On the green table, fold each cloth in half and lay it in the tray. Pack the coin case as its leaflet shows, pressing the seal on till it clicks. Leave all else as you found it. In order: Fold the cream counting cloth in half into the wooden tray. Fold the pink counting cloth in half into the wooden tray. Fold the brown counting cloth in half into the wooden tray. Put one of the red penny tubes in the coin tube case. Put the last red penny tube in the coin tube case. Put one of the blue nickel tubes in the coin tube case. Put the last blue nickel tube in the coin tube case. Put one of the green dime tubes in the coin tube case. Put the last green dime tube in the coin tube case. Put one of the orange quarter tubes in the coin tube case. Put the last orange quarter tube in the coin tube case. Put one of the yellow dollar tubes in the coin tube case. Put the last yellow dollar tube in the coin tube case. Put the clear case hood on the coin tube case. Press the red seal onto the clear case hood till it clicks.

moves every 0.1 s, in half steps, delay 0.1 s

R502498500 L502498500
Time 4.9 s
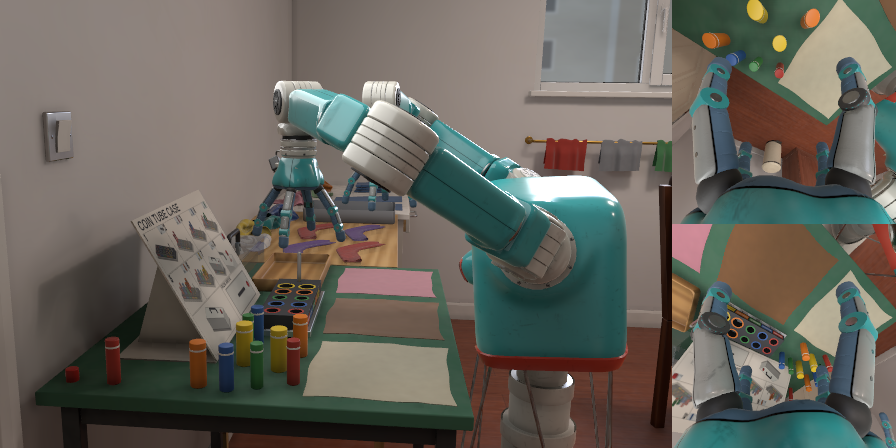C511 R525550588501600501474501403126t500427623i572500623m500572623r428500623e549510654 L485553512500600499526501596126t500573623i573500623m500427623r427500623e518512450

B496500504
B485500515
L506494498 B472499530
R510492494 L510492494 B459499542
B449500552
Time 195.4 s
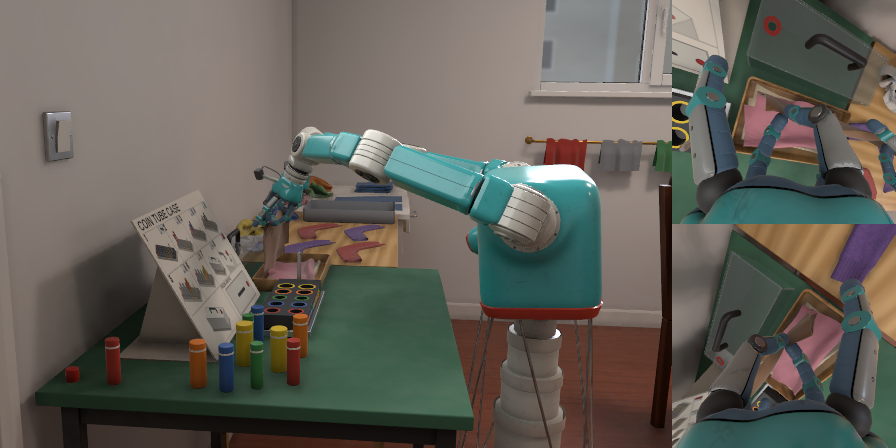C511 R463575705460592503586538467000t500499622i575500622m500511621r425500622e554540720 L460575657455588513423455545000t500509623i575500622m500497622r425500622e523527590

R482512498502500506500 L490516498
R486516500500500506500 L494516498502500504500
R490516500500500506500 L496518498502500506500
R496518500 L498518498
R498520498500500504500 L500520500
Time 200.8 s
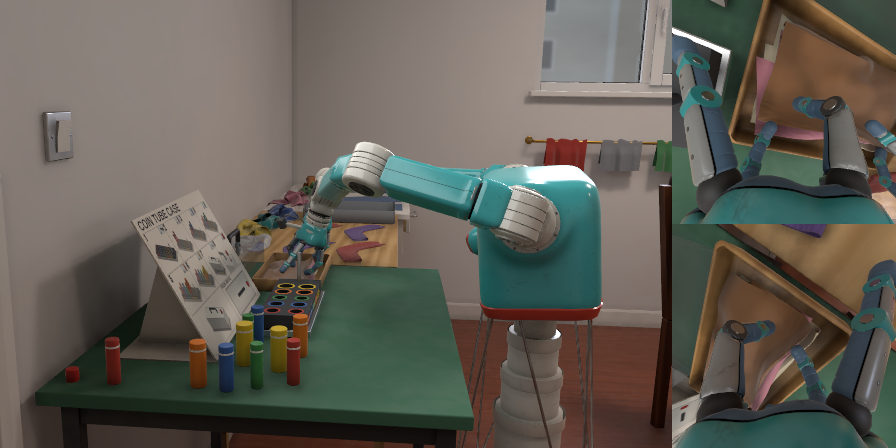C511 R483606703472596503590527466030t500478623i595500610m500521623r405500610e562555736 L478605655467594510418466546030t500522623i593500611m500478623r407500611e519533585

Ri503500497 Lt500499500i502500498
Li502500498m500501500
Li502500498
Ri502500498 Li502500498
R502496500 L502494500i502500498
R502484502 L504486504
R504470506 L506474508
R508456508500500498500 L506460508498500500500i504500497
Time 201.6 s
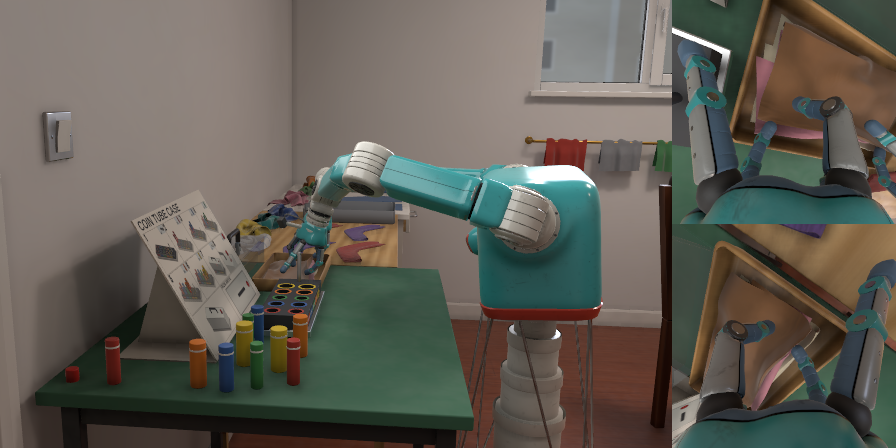C511 R483605704472596503590527466030t500478623i594500611m500522623r404500608e562555736 L478604656467594510418466546030t500521623i590500614m500478623r404500608e519533585

R508446510i502500498 L506450508
R508440512500500498500 L508446504498500498500
R510440510498500498500 L510444502498500496500i503500497
R512442510i502500498 L512444500500500496500i503500497
R512442508500500498500 L512444498500500496500i503500497
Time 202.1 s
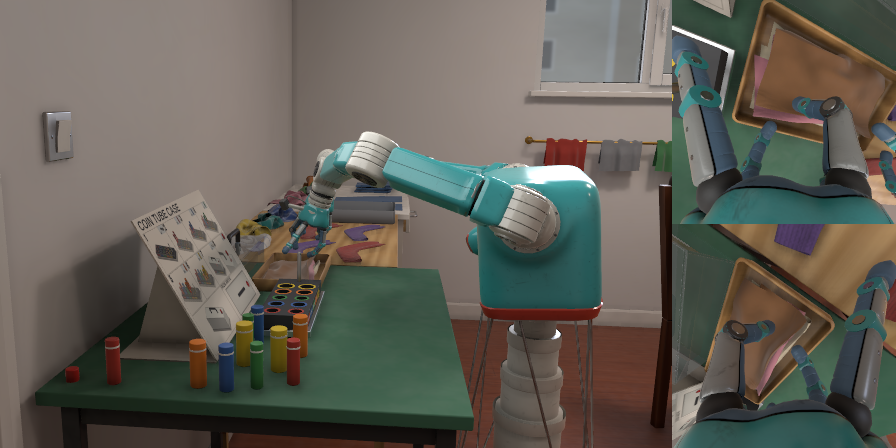C511 R485592706474596502591525466030t500478623i593500612m500522623r404500608e563548738 L480592657469595509417469546030t500522623i593500611m500478623r404500608e521527586

R510452504500500496500 L512452496
R508464502i502500498 L508462498498500498500
R504480502 L506480500
Ri502500498 L504492500
Ri502500498
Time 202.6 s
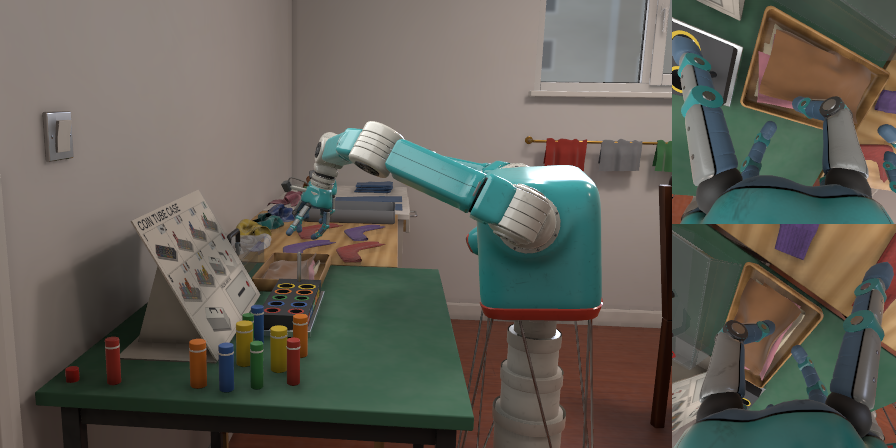C511 R487581708475597502591524466030t500478623i592500613m500522623r404500608e564543738 L482581657471595508416471547030t500522623i593500611m500478623r404500608e523523586

hold
Ri503500497 Lt500501500i502500498m500499500
R502496500 Lt500508503i499500501m500493503r503500503
Lt500524505i492500506m500476505r511500508
Lt500536503i485500509m500460502r519500512
Lt500540498i482500510m500457497r520500512
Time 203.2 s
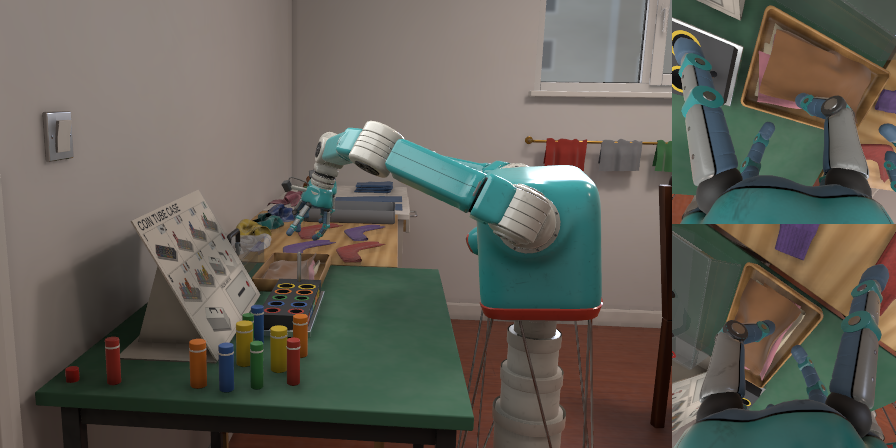C511 R486581708476597502591524466030t500478623i590500614m500522623r404500608e564543738 L482581657471595508416471547046t500530626i591500613m500471626r407500611e523522586

Lt500530495m500469495
Lr508500504
Lm500493498
hold
hold
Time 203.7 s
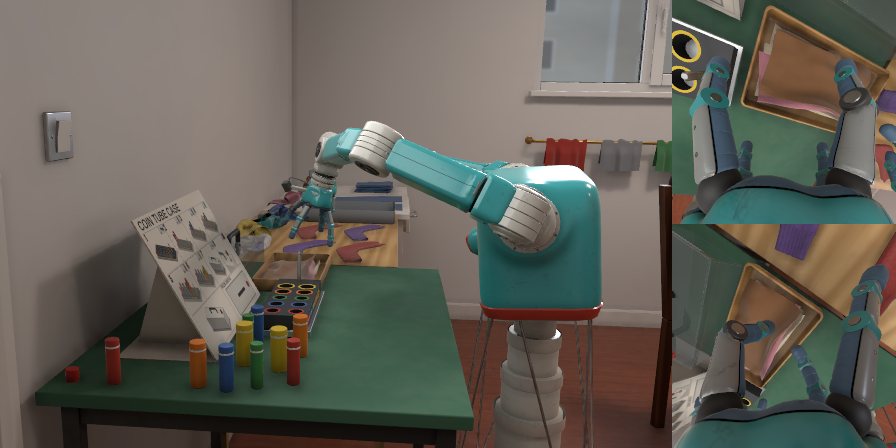C511 R486581708476597502591524466030t500478623i590500614m500522623r404500608e564543738 L482581657471595508416471547126t500572623i574500623m500429624r427500623e523522586

B500500496
B500500489
B500500480
R504496502 B500499472
L502496502 B500498465
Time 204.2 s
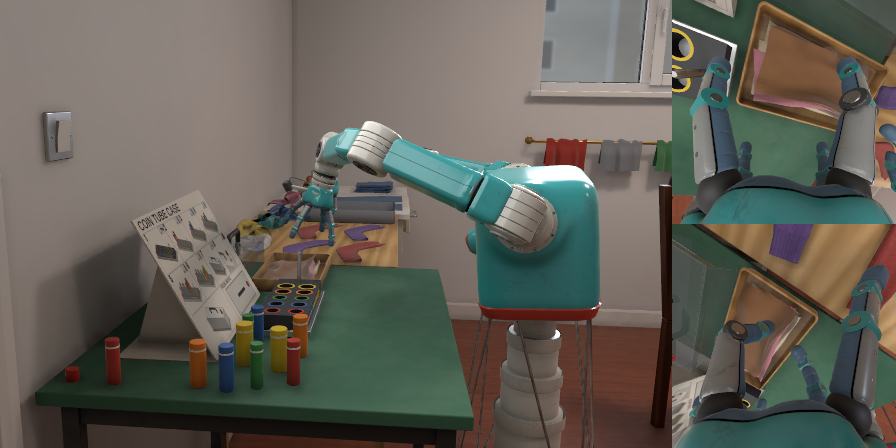C511 R489581711476597503590524464030t500478623i590500614m500522623r404500608e567543739 L483581660471595509418471549126t500573623i573500623m500427623r427500623e522522588

R502498500 B500497458
R502498500 L502498502 B500495452
B500494446
R502498500 B500492442
R502498502 B500489437
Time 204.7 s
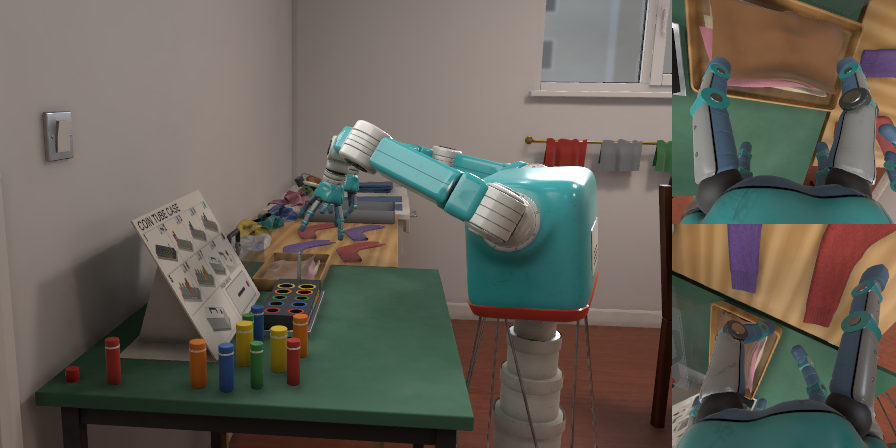C511 R505581730476597507583524449030t500478623i590500614m500522623r404500608e587543745 L491581681473595513427471562126t500573623i573500623m500427623r427500623e517523603

B501487432
L502498502 B501484427
L502498502 B502482425
B503479423
R502498502 B504476425
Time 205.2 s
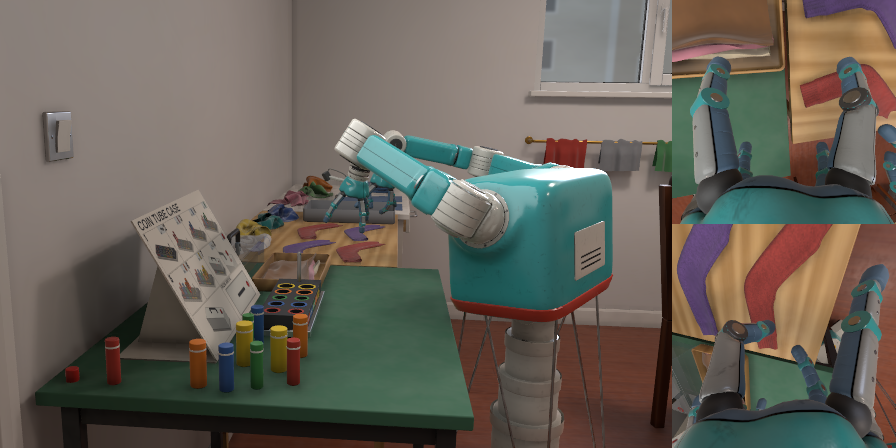C511 R533581752478597512569524431030t500478623i590500614m500522623r404500608e620543747 L508581707477595519444471577126t500573623i573500623m500427623r427500623e515523629

B504472430
B503469433
B503466436
L500498500 B502463436
R502498502 B502460440
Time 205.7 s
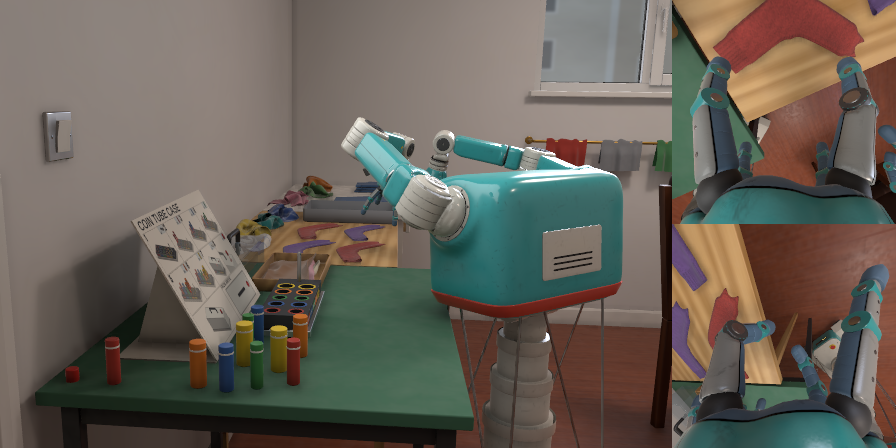C511 R581581772484597519540524412030t500478623i590500614m500522623r404500608e657543739 L542581740485595526474471592126t500573623i573500623m500427623r427500623e520523661

B502456445
B502453450
B501450456
B500448462
B500445468
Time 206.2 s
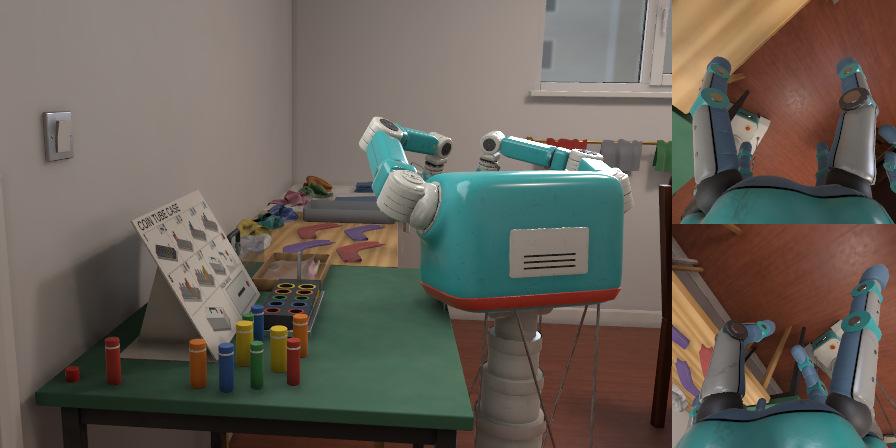C511 R623581778490597522514524404030t500478623i590500614m500522623r404500608e686543724 L576581757493595529501471596126t500573623i573500623m500427623r427500623e532523688

B500443473
B499441479
B498439487
R498496498 L498496498 B498437493
B497436496
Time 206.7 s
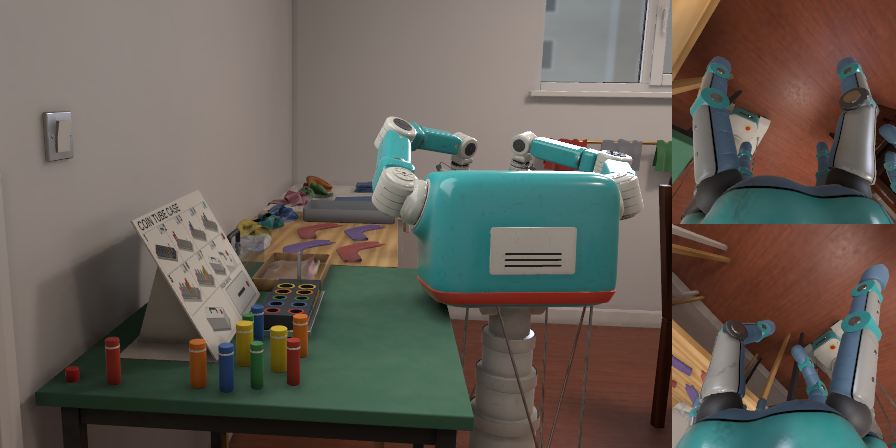C511 R646582776494597524498524403030t500478623i590500614m500522623r404500608e700543712 L597582764498595530517471594126t500573623i573500623m500427623r427500623e542523702

R502496498 B497435503
L498496498
B490434507
B479434503
B466439478
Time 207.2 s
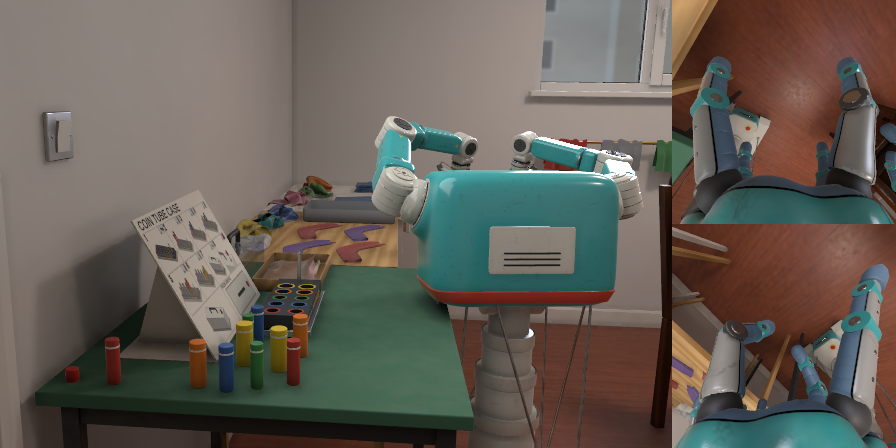C511 R643582778493597523500523403030t500478623i590500614m500522623r404500608e698543715 L594581764497596529515471595126t500573623i573500623m500427623r427500623e541523701

B458440473
B450441473
B442442473
B436444473
B431445473
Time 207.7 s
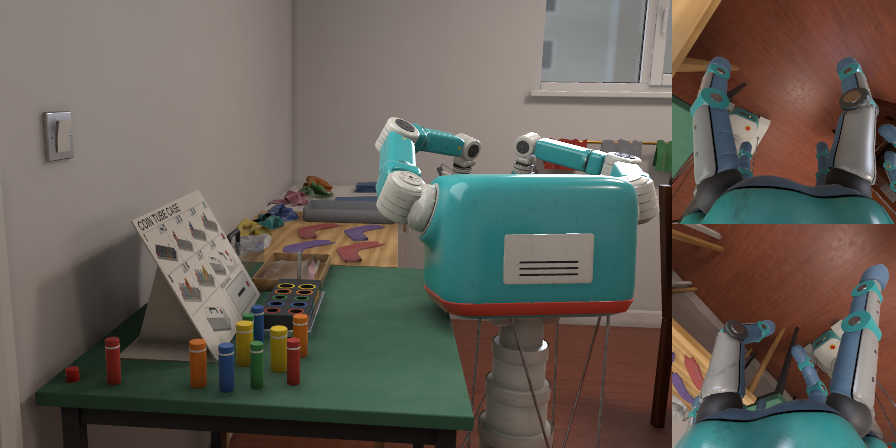C511 R644582756493597523501523403030t500478623i590500614m500522623r404500608e699543694 L595582742497596529514471595126t500573623i573500623m500427623r427500623e542523679

B428446473
B427448473
B428449473
B431450473
B436451473
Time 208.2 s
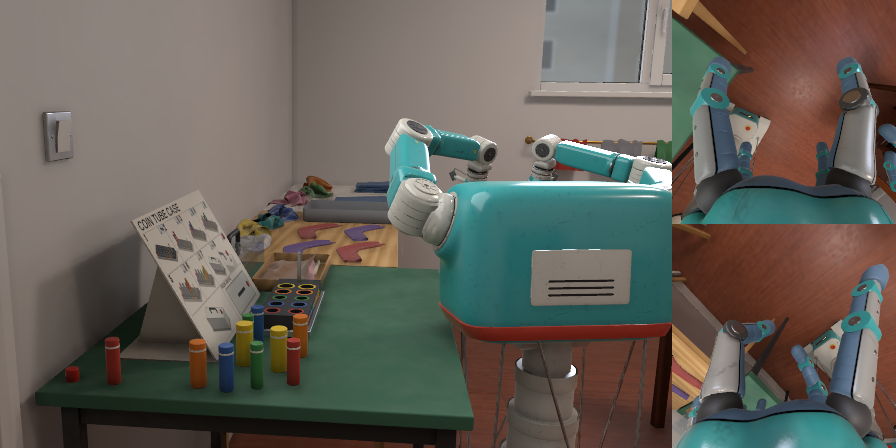C511 R647581724493597524501524403030t500478623i590500614m500522623r404500608e703543659 L598581710497595530514471595126t500573623i573500623m500427623r427500623e546523644

B442452473
B449453473
B459454473
B469454473
B480454472
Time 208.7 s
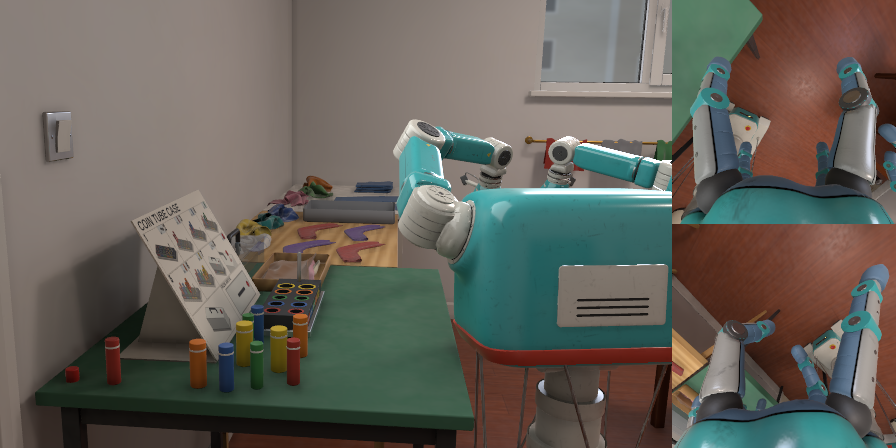C511 R650581695493597524501524403030t500478623i590500614m500522623r404500608e705543633 L601581681497595530514471595126t500573623i573500623m500427623r427500623e548523618

B490454475
B497454486
B503452521
R490500502 L492500504 B506451556
L488498500 B508452574
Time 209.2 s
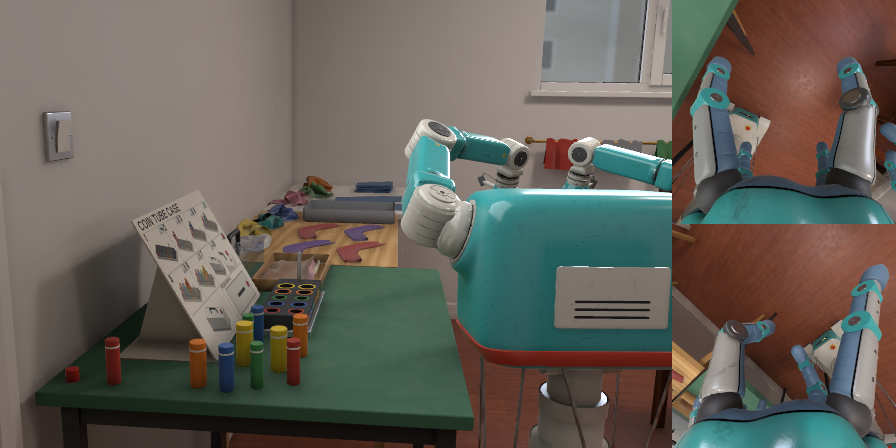C511 R660582691494597524494524403030t500478623i590500614m500522623r404500608e711543626 L610581680499595530520471594126t500573623i573500623m500427623r427500623e553523621

R498494496 L498494494 B509455582
R500498500 B511458590
R496500502 L496500500 B513461597
R496498500 B515464602
B516468603
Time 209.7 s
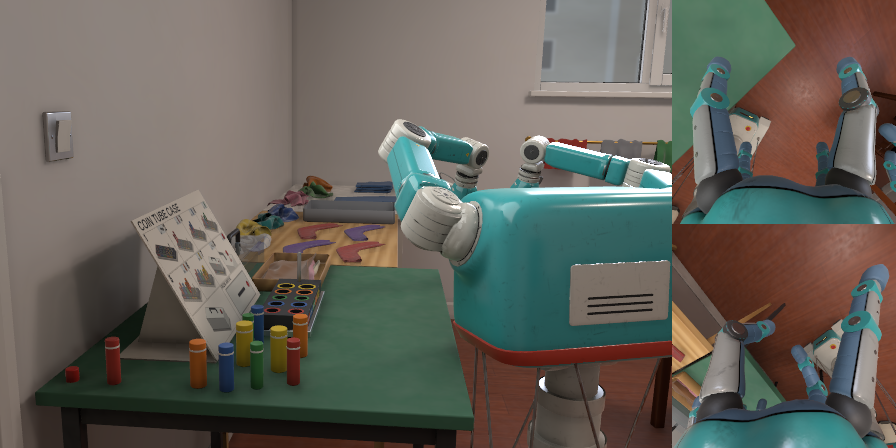C511 R626581704490597522515524404030t500478623i590500614m500522623r404500608e690543652 L580581683493595529500471596126t500573623i573500623m500427623r427500623e537522613

L500498500 B516472602
R498498500 B516475600
B515479595
B514482589
B513485580
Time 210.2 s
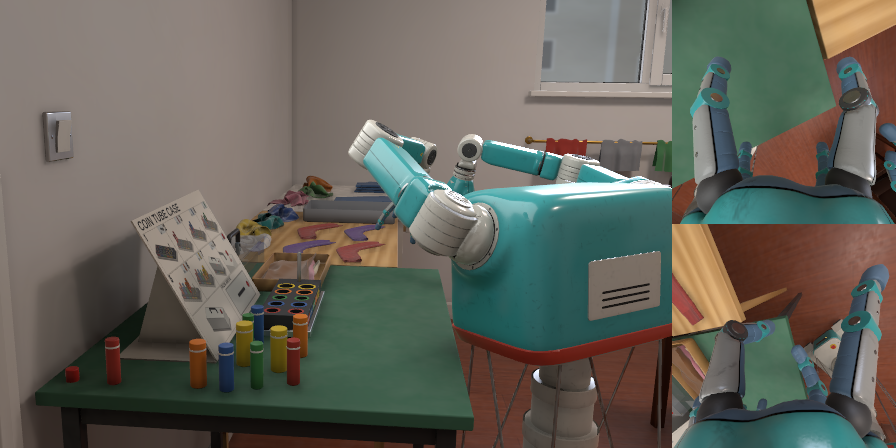C511 R582581710484597519541524412030t500478623i590500614m500522623r404500608e658543677 L543581677485595526474471592126t500573623i573500623m500427623r427500623e521522598

B511488568
R502498500 B508490554
R504496498 L502496498 B505493534
L506496500 B502495516
hold
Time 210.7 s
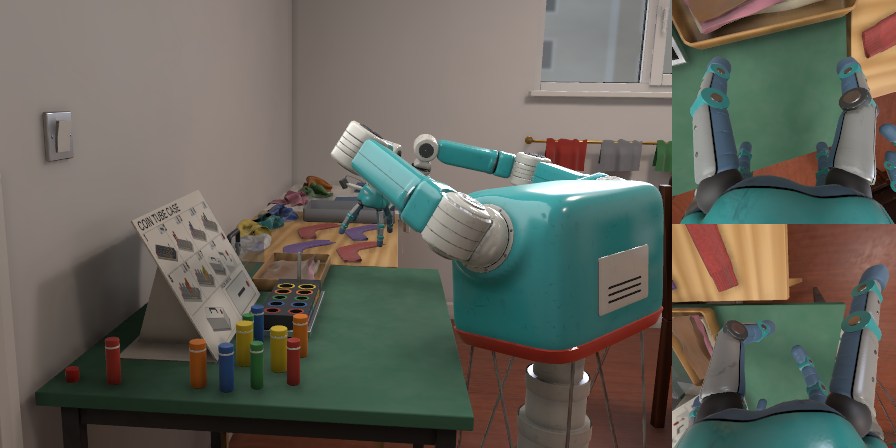C511 R552582707481597515557523421030t500478623i590500614m500522623r404500608e633543689 L520582667481595523457471585126t500573623i573500623m500427623r427500623e514522585

R504496498
R504496500
hold
hold
L502496498
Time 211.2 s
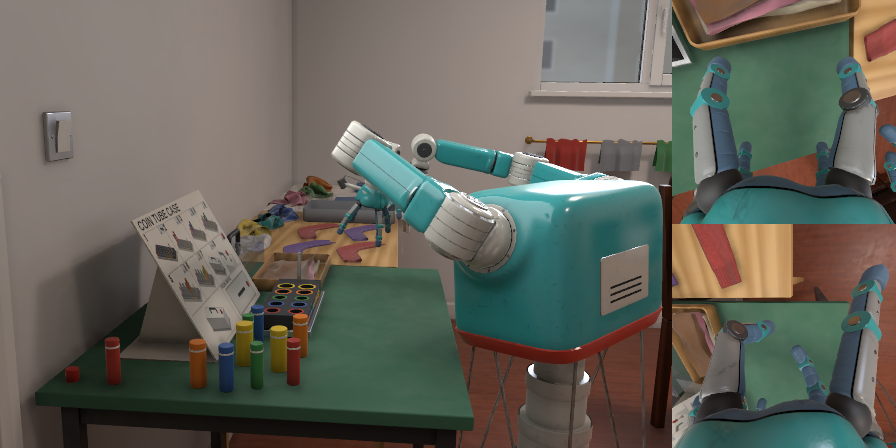C511 R551581706481597515557524422030t500478623i590500614m500522623r404500608e632543689 L519581666480595522456471585126t500573623i573500623m500427623r427500623e514523584

hold
hold
L494492478498496500500t500491500i491500500m500509500r509500500 B500500500
L484484452496492498500t500487500i487500500m500512500r512500500
L475478428494490496500t500488500m500511500r511500500
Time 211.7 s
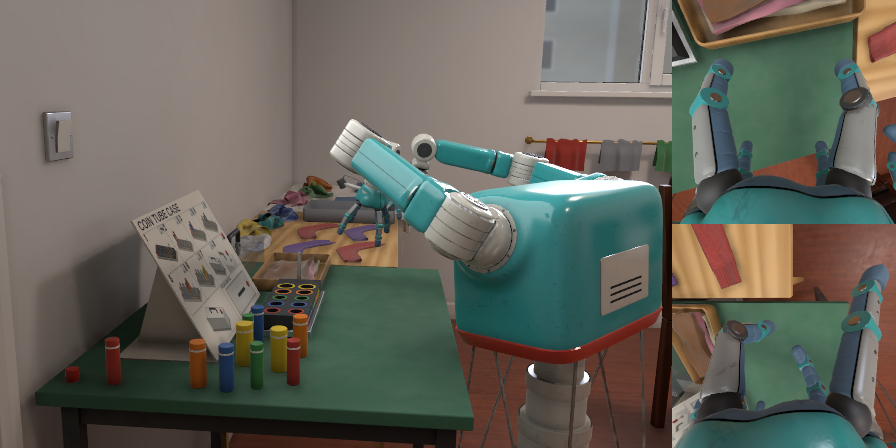C511 R551581707481597515557524422030t500478623i590500614m500522623r404500608e632543689 L518581663480596521454472584122t500568623i568500624m500432624r432500624e513522583

L469476414492486496500t500491499i490500499m500510499r510500499
L467476408492484496500t500494500i489500500m500510500r511500500
L469476406492486496500t500495500i488500500m500511500r511500500
L469480404492486496500t500495500i488500500m500511500r512500500
L471482404490484496500t500494500i488500500m500511500r512500500
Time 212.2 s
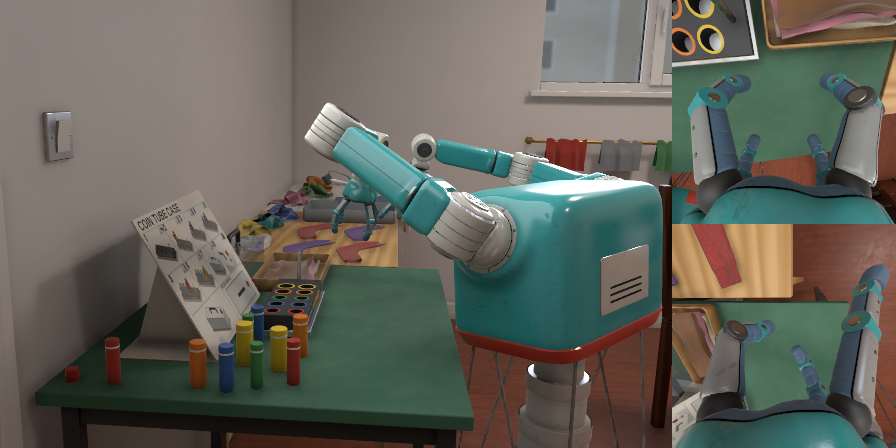C511 R551581706481597515557524422030t500478623i590500614m500522623r404500608e632543689 L510575640481597513443479580093t500555623i551500623m500448624r449500623e501514567

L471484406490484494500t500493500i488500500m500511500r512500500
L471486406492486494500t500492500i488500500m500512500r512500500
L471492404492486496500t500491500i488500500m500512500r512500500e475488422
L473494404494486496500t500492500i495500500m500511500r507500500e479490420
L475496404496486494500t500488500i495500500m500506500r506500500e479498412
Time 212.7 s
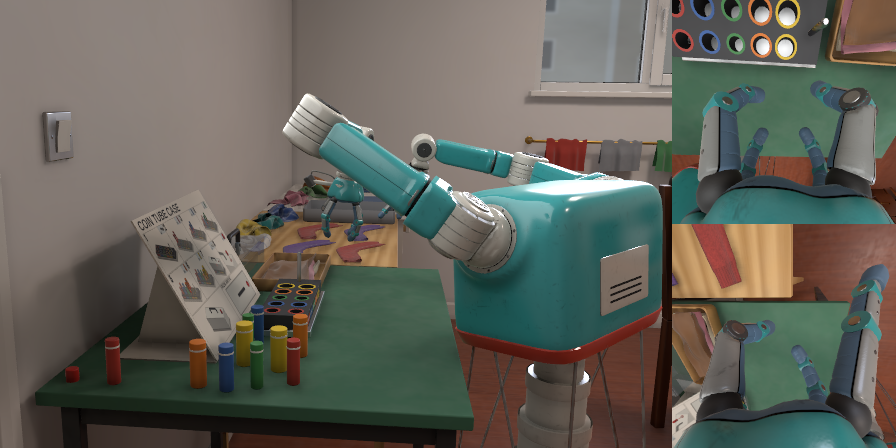C511 R551581706481597515557524422030t500478623i590500614m500522623r404500608e632543689 L503573617484599504433487573068t500545623i536500623m500463624r464500623e492510546

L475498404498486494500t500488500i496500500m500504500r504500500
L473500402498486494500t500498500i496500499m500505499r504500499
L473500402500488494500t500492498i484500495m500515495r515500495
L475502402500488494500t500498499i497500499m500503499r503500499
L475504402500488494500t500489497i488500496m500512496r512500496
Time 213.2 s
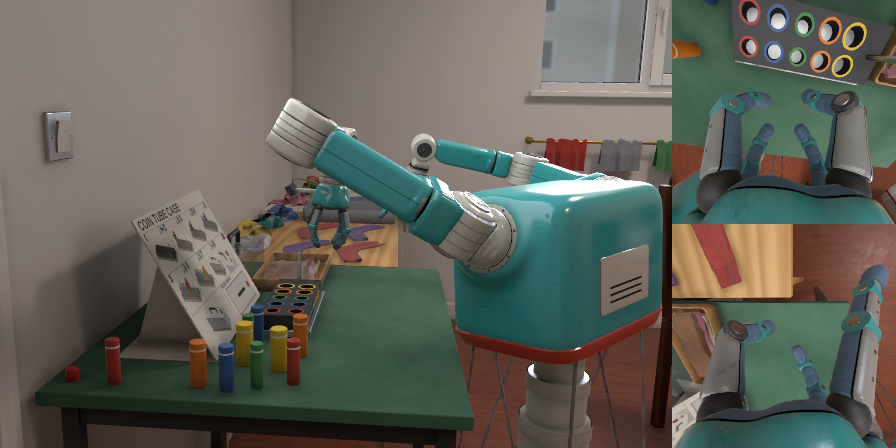C511 R551581706481597515557524422030t500478623i590500614m500522623r404500608e632543689 L496573590490599501423492564046t500534623i527500622m500474622r473500622e487512520

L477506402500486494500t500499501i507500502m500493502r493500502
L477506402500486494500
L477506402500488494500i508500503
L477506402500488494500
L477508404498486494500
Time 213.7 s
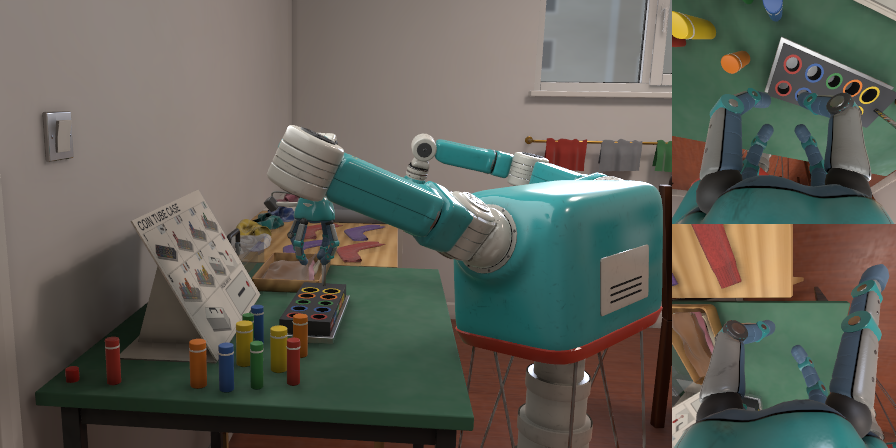C511 R551581706481597515557524422030t500478623i590500614m500522623r404500608e632543689 L489576561496600501415496553043t500529623i528500623m500472623r472500623e490521491

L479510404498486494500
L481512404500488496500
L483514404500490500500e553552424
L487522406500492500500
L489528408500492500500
